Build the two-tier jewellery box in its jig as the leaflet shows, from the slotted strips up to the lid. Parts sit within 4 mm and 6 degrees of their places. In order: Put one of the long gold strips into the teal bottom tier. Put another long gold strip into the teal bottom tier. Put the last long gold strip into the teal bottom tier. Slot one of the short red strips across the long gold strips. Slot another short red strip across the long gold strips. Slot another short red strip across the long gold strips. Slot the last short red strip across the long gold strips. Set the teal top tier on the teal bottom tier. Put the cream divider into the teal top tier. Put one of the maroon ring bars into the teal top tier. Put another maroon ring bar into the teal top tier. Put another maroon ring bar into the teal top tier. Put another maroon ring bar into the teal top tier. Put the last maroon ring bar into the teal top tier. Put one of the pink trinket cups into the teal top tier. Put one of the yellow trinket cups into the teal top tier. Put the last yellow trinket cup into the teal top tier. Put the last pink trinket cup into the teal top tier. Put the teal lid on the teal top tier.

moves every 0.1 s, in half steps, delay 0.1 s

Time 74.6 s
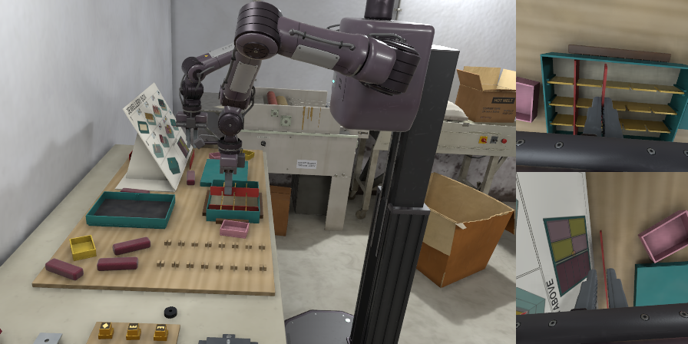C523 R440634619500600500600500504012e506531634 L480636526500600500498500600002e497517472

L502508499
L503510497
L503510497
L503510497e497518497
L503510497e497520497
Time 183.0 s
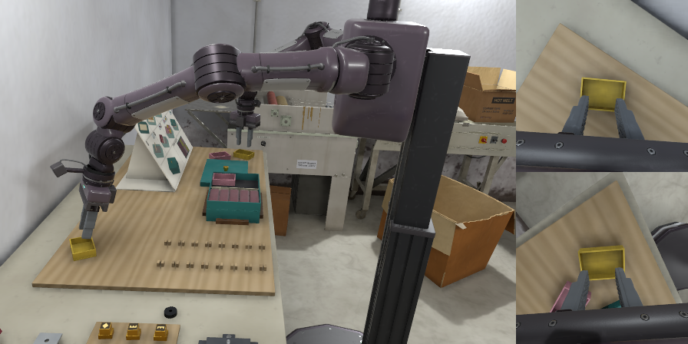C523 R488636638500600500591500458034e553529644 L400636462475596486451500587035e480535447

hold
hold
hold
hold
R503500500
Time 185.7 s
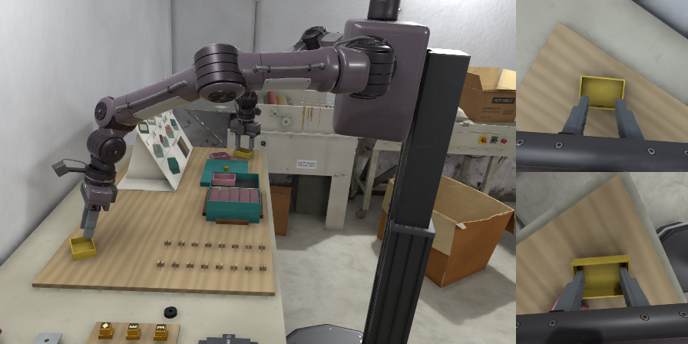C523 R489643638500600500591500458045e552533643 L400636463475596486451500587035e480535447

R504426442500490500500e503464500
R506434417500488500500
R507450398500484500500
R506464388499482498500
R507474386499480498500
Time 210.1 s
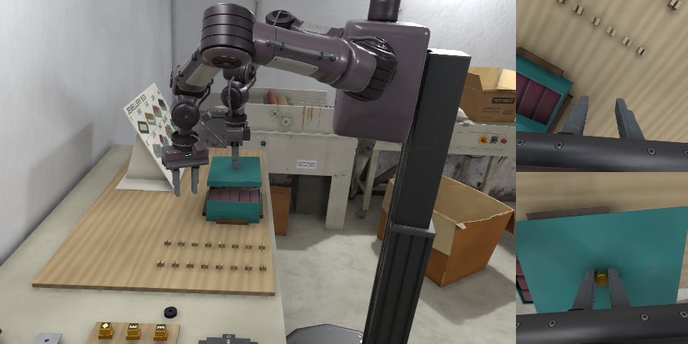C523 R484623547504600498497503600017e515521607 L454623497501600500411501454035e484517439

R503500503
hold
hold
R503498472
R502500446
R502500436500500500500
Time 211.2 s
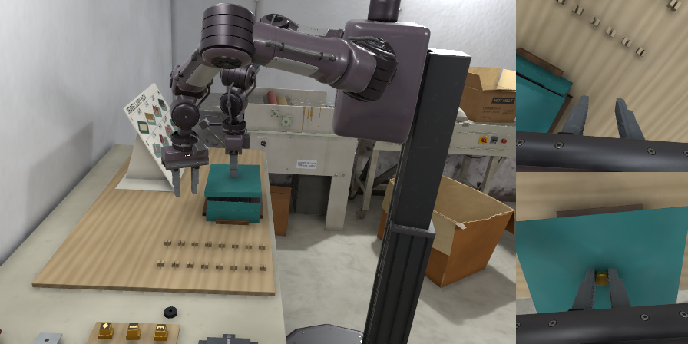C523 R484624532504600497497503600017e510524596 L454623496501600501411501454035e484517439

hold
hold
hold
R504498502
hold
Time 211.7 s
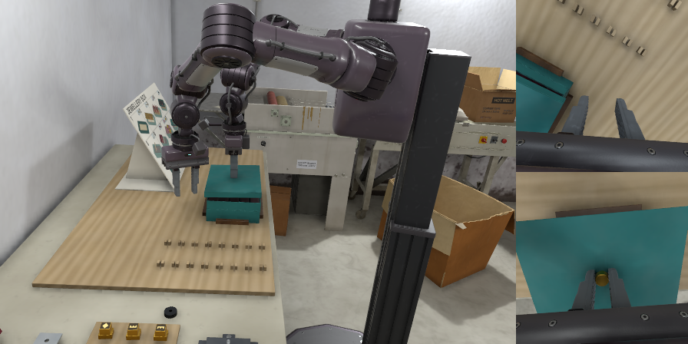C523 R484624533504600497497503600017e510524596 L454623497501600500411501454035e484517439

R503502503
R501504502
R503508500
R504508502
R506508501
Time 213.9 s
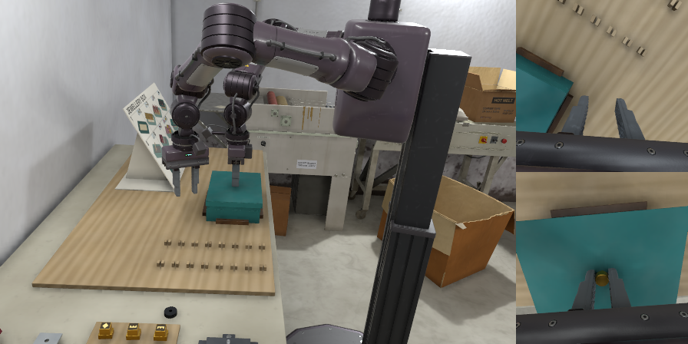C523 R485630532501600500497500600017e509528594 L454623497501600500411501454035e484517439

hold
hold
R504490502
R504470505
R510448510e508464519
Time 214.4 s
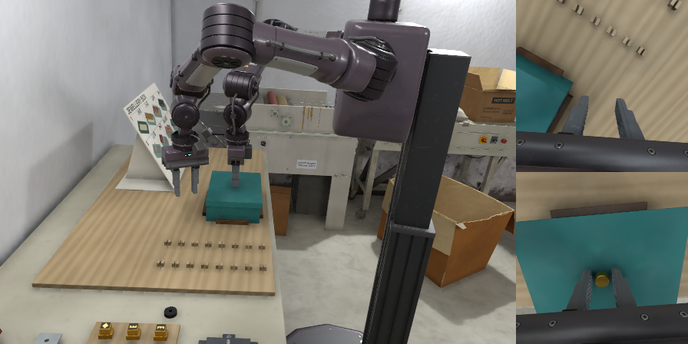C523 R485630532501600500497500600026e509528594 L454623497501600500411501454035e484517439

R529428525e518452537
R543416542500500500534e529446554
R549416550e539434556
R551426552500500500500e543434552
R543442542
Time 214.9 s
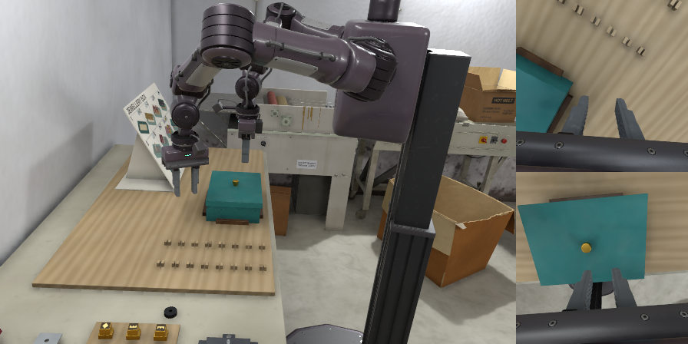C523 R493611540500600499497501600031e515513605 L454623497501600500411501454035e484517439

R530462527
R516488513
R505504503
hold
hold
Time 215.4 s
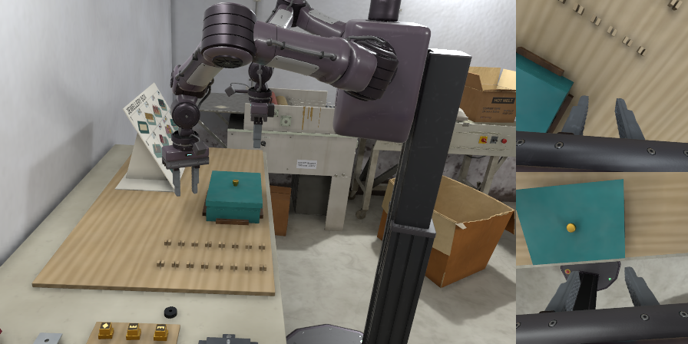C523 R499603546500600499497501600060e521507612 L454623497501600500411501454035e484517439

hold
hold
hold
R501500502
hold
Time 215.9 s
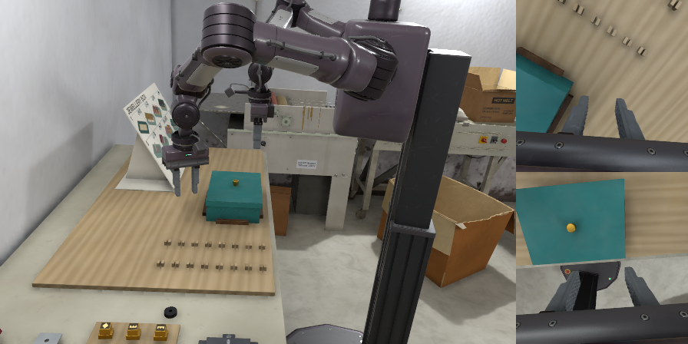C523 R499603546500600499497501600060e521508612 L454623497501600500411501454035e484517439

hold
hold
hold
hold
hold
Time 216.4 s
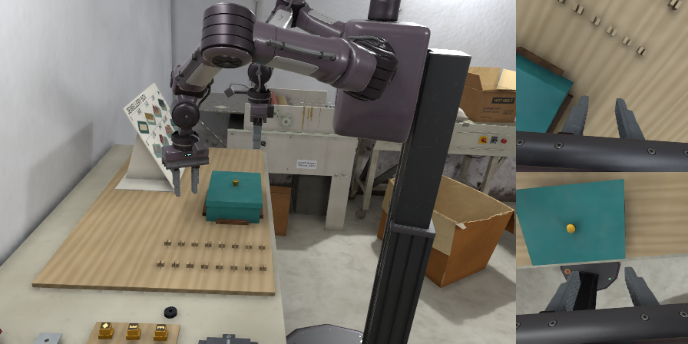C523 R499603546500600499497501600060e521508612 L454623497501600500411501454035e484517439

hold
hold
hold
hold
hold
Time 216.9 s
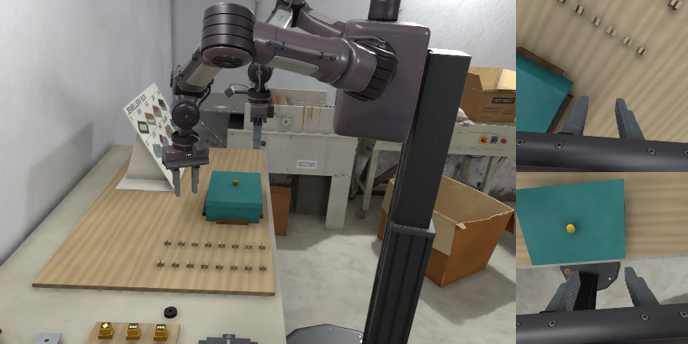C523 R499603546500600499497501600060e521508612 L454623497501600500411501454035e484517439

done
